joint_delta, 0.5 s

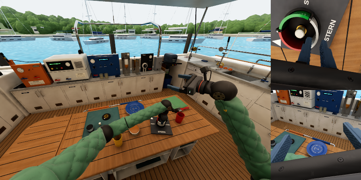R joints 21 43 1 142 -119 61 -4, 630 -240 568, 76 63 -16, 65 -72 25, 110. L joints 50 0 -67 82 46 -102 156, 702 -248 108, 0 0 -100, -100 5 0, 19. Torso joints 791. Camera 152 -7 811, 84 0 -54, 0 -100 0

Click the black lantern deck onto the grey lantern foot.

R499500501500500500499500 L500601536576530482480551
